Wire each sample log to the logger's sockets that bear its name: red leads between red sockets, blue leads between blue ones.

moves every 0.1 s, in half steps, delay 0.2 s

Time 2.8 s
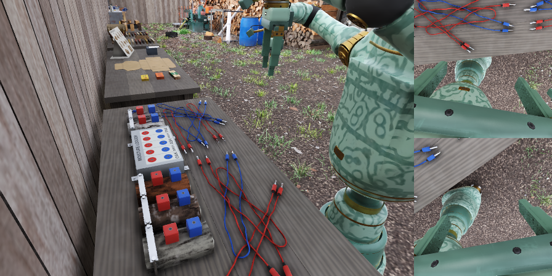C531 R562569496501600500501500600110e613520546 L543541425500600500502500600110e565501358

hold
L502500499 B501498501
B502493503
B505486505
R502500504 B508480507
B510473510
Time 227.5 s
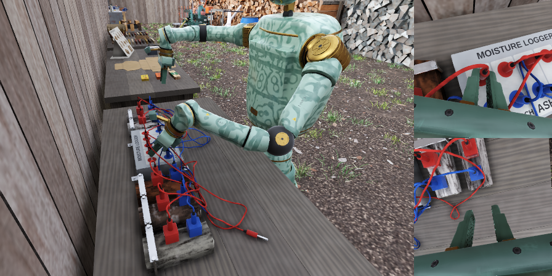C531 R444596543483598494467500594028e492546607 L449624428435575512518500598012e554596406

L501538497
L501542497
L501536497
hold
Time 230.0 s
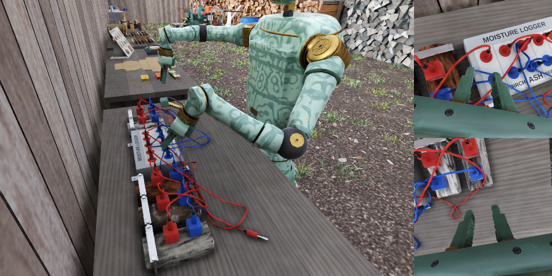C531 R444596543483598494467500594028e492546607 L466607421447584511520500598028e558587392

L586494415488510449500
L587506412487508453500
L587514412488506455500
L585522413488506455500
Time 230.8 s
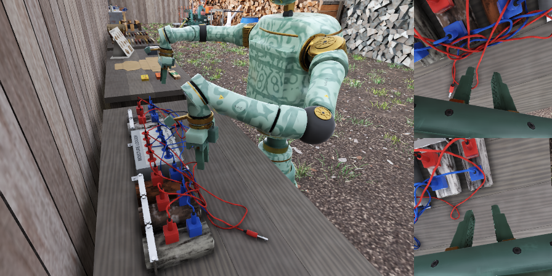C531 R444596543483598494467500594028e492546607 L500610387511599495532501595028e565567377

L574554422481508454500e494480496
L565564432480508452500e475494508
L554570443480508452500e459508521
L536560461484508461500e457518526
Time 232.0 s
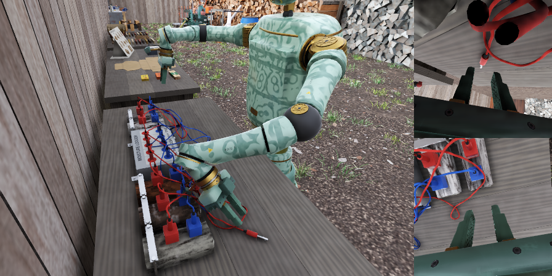C531 R444596543483598494467500594028e492546607 L523633363562573472541500591028e557568382

L533530486500500500497
L537538485
L531538487500502500500
L518532492
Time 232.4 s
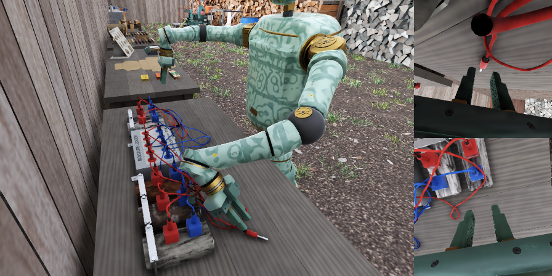C531 R444596543483598494467500594028e492546607 L528638361562573472541500591025e561571381

L509526496
L504514500
hold
hold
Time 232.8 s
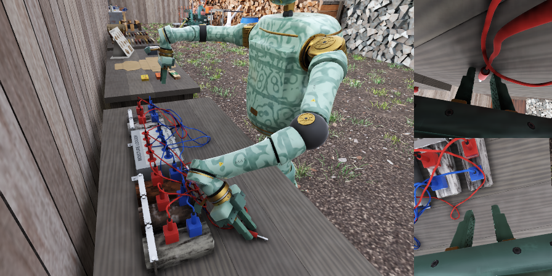C531 R444596543483598494467500594028e492546607 L531644360562573471542500591025e562574381

L500500500500500500493
hold
hold
hold
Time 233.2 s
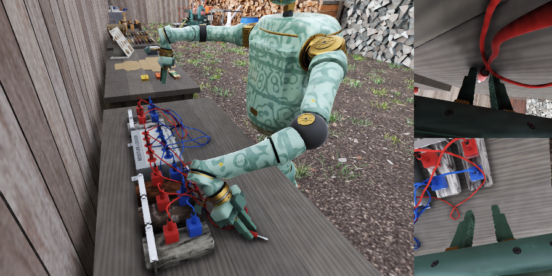C531 R444596543483598494467500594028e492546607 L531644360562573471542500591018e562574381

L500500500501500502482
hold
L502500499500500500500
hold
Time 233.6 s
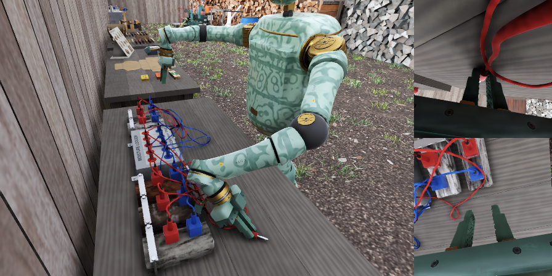C531 R444596543483598494467500594028e492546607 L531644360562574472542500591012e563574381

hold
L505490507
L509476518502500504500
L521464545504498509500
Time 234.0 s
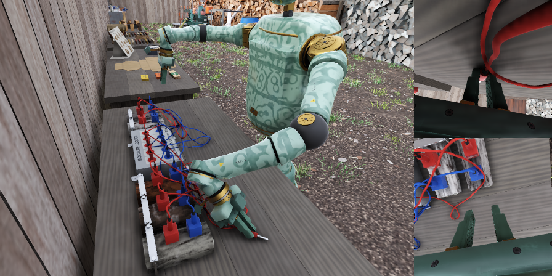C531 R444596543483598494467500594028e492546607 L531643360562573471542500591012e563574381

L532460573506496515500
L529460596511494521500
L516464608514492524500
L501468612513492525500
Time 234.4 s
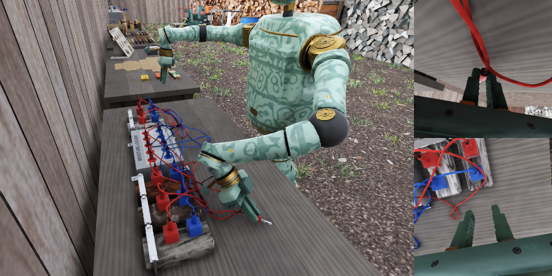C531 R444596543483598494467500594028e492546607 L536636374553581475541501591012e573567374

L488472613513492525500
L478476615513492525500
L469480614513494525500
L461482616511494526500e467516516
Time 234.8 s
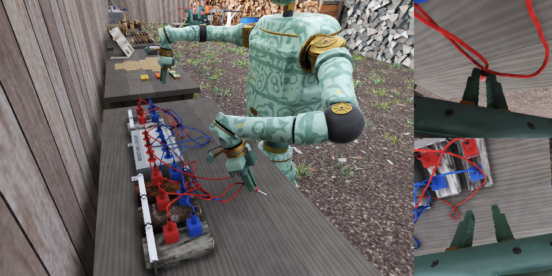C531 R444596543483598494467500594028e492546607 L534630397538591485536501593012e575564372

L456484613511494526500
L451486611510494524500
L447488608510494524500
L442490606508494525500
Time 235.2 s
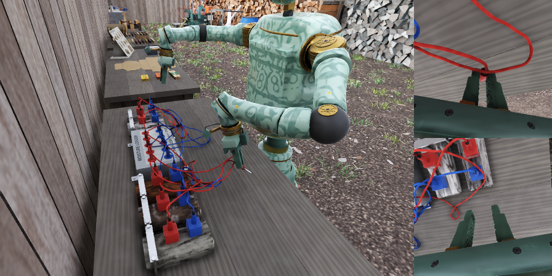C531 R444596543483598494467500594028e492546607 L525626421522597492532500595012e566567377

L439490605509496527500e438528545
L436490602509496527500e440530549
L436490598508494525500e443526551
L447492580507496521500
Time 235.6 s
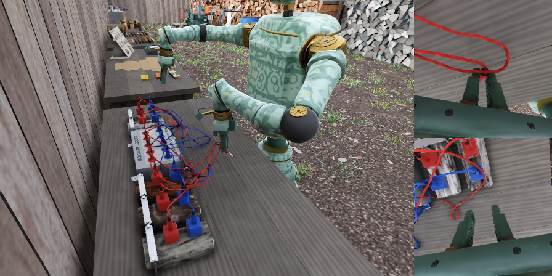C531 R444596543483598494467500594028e492546607 L513625443505600498528500596012e553572386

L460494560505498517500
L480498530
L493498509502500504500
hold
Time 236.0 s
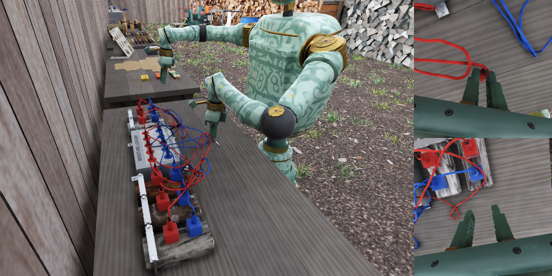C531 R444596543483598494467500594028e492546607 L504623455493600502525500597012e546574393

hold
L500484500
L496464502501500502500
L484436504501498508500
